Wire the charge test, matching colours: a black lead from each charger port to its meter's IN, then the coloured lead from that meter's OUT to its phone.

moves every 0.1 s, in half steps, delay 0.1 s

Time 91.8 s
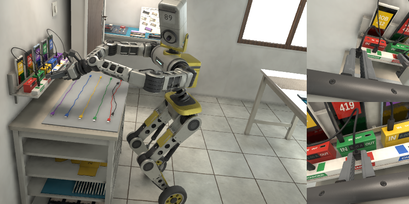C527 R376651591408539501502501600015e449621658 L400631543409542499499500600011e516611517

R502516500501500492500
R502506500
R500500500501500496500
R500498500
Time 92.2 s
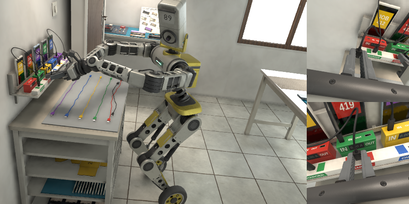C527 R376651591409542502502500600015e449621658 L399631543409542499499500600011e516611517

L500500500
hold
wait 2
R502498500500500500511
hold
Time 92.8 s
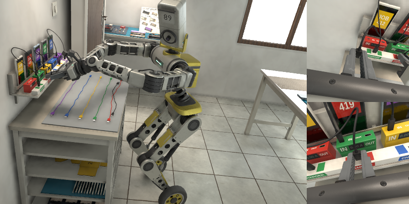C527 R376651591409542502502500600018e449620658 L399631543409542499499500600011e516611517

hold
hold
L502500498
R508496501 L507500493500494500500
R520490501e499484506 L515500483502488500500
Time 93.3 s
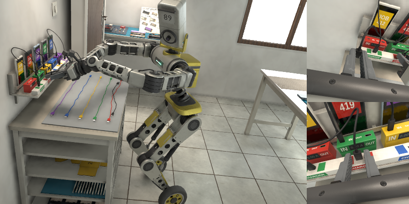C527 R376650591409542502502500600026e449620658 L400631543409542499499500600011e517611517

R539484501500498500500 L529500471502478500500e518492489
R554480507500496500500 L540498459500470500500
R559482526500492500500 L543498456500466500500
R559490547500488500500 L543500456500466500500
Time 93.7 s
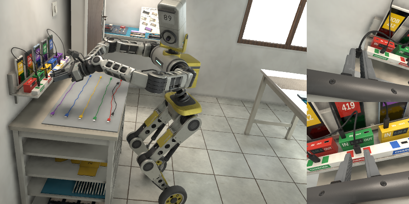C527 R384647591409542500500500600026e448616662 L405631537411542485483500599011e520610515

R551496570500484500500 L533500466500474498500
R543498588500482500500 L521500480500484500500
R529502600502480498500 L509500492500492500500
R518500604502480498500
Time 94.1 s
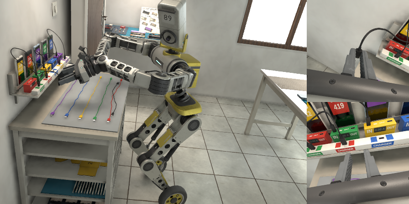C527 R397646608410542488487500599026e447614691 L413631529415542468464499593011e523611513

R510496606500482500500 L500500500
R508496604500482500500e553500633
R507496602500482500500
R508496594500484500500
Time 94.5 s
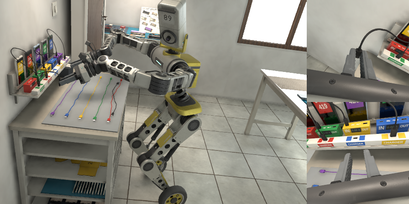C527 R399645632413542475472500596026e458615720 L413631529416543467464499593011e523611513

R506498570500488500500
R503500544500492500500
R501500520
R499500506
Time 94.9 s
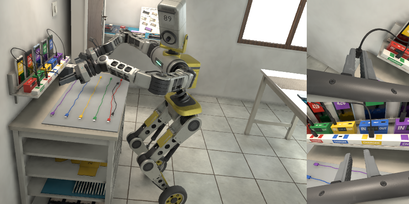C527 R400644645415542468465500594026e467618731 L413631529416542467464499593011e523611513

hold
hold
B500500499
B500500491
B500500476
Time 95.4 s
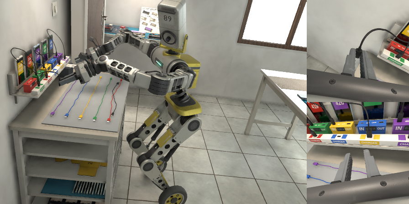C527 R400644647415542469466500594026e469618733 L412631530415543468465499594011e522611513

R501500504 L498500502 B500500459
B500500446
R500500502 L499500504 B500500438
B500500435
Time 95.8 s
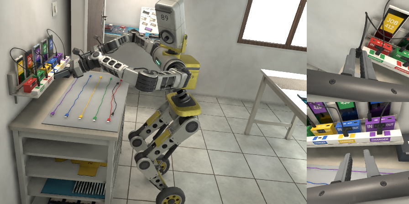C527 R404644671411542482480500598026e486618745 L398631554411543482479499598011e503611520

B500500436
B500500442
R500500500 B500500453
B500500468
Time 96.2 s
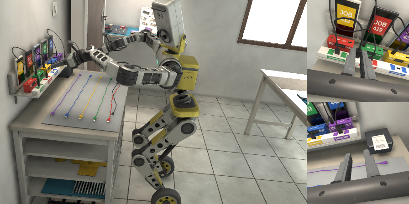C527 R414644696409542498498500600026e507618755 L386631583410543497497500600011e484611530

R500500498 L499500496 B500500484
R499500496 L501500494
L501500496
hold
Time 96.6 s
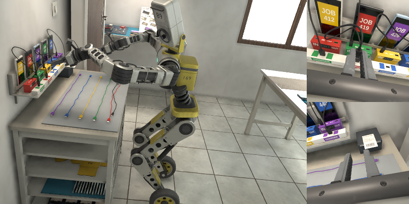C527 R415644700409542501501500600026e510618756 L385631586409543500500499600011e482611531

hold
L500500486
L498498466
L496496442
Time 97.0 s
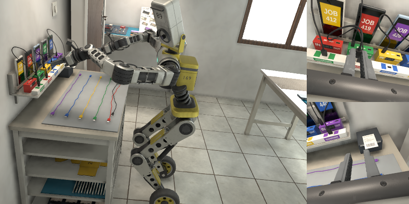C527 R415644700409542501501500600026e510618756 L385631583409542500500500600011e483612530

L494496420
L492496408
L488496407e537500465
L476498417
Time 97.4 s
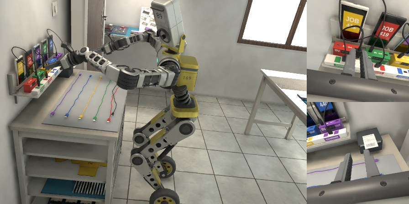C527 R415644700409542501501500600026e510618756 L383630564410543500500499600011e491613521

L458500432
L439506452498498500500
L428506470
L440504484
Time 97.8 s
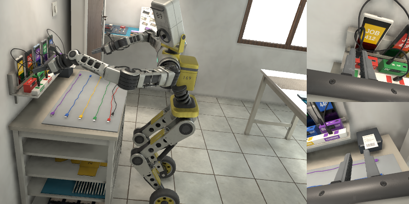C527 R415644700409542501501500600026e510618756 L371631552409542499499500600011e487613525

L460502491
L481500497
hold
L500500500
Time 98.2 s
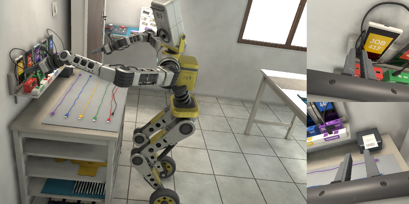C527 R415644700409542501501500600026e510618756 L365631551409542499499500600011e483614529

hold
L500502500
L501512506
L500526512
L501540516
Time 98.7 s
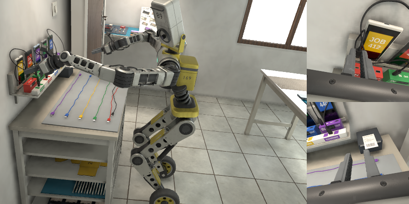C527 R415644700409542501501500600026e510618756 L366634552409542499499500600011e483615529

L501544516
L500538510e496510503
L501528504e500504500
L500518502
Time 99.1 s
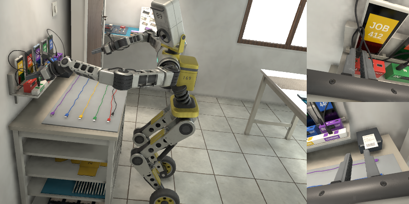C527 R415644700409542501501500600026e510618756 L366642554409542499499500600011e483618529

L500518500
L500520500
L502520500500500498500
L502528500
